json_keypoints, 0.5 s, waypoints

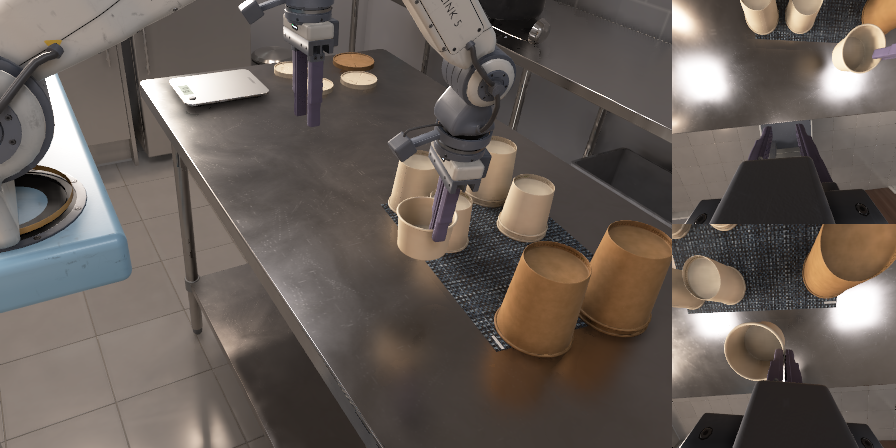R 786 -183 151, 3 9 -100, -26 -96 -10, 2. L 684 34 252, 0 -5 -100, 0 -100 5, 34. Camera 311 -696 638, 42 70 -58, 88 -48 6
{"right": {"points": [782.2, -194.2, 270.0, 789.0, -172.3, 151.7, 783.3, -193.8, 149.5]}, "left": {"points": [684.7, 40.3, 371.5, 684.3, 7.2, 253.0, 684.3, 60.9, 250.2]}}

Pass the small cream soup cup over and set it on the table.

{"right": {"points": [731.6, -178.8, 294.0, 731.2, -157.0, 175.6, 731.1, -176.9, 173.6]}, "left": {"points": [728.4, -49.7, 343.1, 728.5, -87.4, 226.1, 728.5, -33.9, 221.2]}}
